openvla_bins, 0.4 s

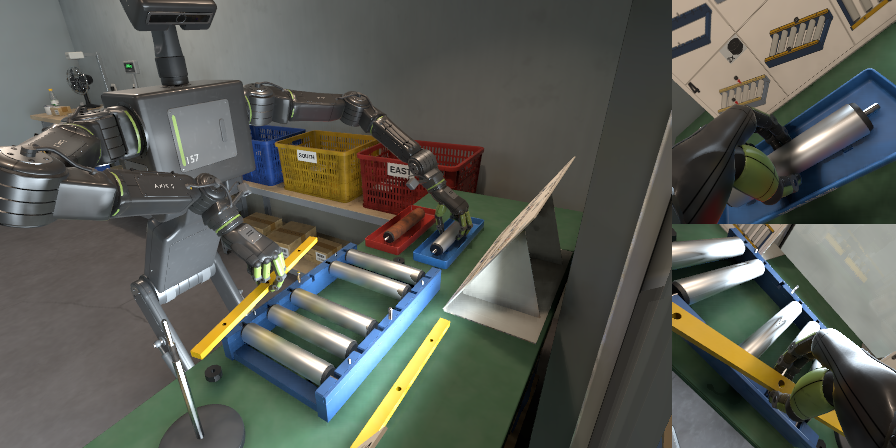R -144 123 811, 6 90 44, 92 12 -37, 17, tips 15 30 125, 24 62 125, 6 61 125, -10 43 56, -22 41 51. L 338 27 1133, 6 90 43, -80 -21 55, 34, tips 15 -22 124, 23 -71 125, 5 -71 125, -10 -40 59, -21 -39 54. Base. Camera 562, -6 -90 -43

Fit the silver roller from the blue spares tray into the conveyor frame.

128 128 128 128 128 128 5 128 128 128 128 128 128 128 128 128 128 128 128 128 128 128 122 86 105 130 146 138 50 128 128 128 128 128 128 128 128 128 128 127 127 127 126 125 128 128 128
